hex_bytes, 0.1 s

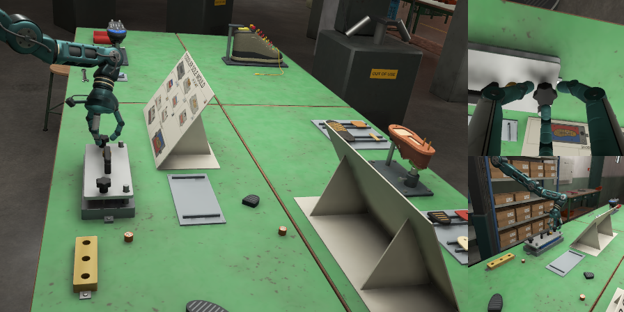R -341 643 1349, 0 100 0, 11 0 99, 45, tips 0 -32 152, 26 15 152, -27 15 152. Base. Camera 746, 5 44 90, 99 -11 0

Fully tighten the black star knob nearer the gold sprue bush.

7FA7FF8028008017E3A97800800800800800800800800800800800800
